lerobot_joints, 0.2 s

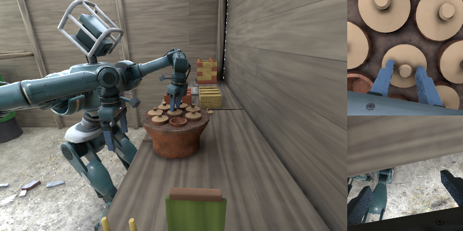R joints 118 64 -104 118 -74 95 34, 379 -272 225, 0 0 -100, 33 -94 0, 110. L joints 109 24 -100 91 117 -94 55, 429 81 216, -20 3 -98, 17 99 0, 35. Torso joints 299. Base. Camera 800 -687 527, -41 83 -38, 90 43 -5
{"right_j1.pos": 118.3, "right_j2.pos": 64.5, "right_j3.pos": -103.6, "right_j4.pos": 118.4, "right_j5.pos": -73.6, "right_j6.pos": 94.7, "right_j7.pos": 33.7, "right_grip.pos": 100, "left_j1.pos": 109.3, "left_j2.pos": 24.3, "left_j3.pos": -100.4, "left_j4.pos": 91.3, "left_j5.pos": 117.1, "left_j6.pos": -93.8, "left_j7.pos": 55.2, "left_grip.pos": 32, "t1.pos": 299.3, "forward.pos": 0.0, "left.pos": 0.0, "turn_left.pos": 0.0}

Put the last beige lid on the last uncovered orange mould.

{"right_j1.pos": 118.3, "right_j2.pos": 64.5, "right_j3.pos": -103.6, "right_j4.pos": 118.4, "right_j5.pos": -73.6, "right_j6.pos": 94.7, "right_j7.pos": 33.7, "right_grip.pos": 100, "left_j1.pos": 109.2, "left_j2.pos": 24.3, "left_j3.pos": -100.5, "left_j4.pos": 91.3, "left_j5.pos": 117.0, "left_j6.pos": -93.8, "left_j7.pos": 55.2, "left_grip.pos": 32, "t1.pos": 299.3, "forward.pos": 0.1, "left.pos": -0.1, "turn_left.pos": 0.0}
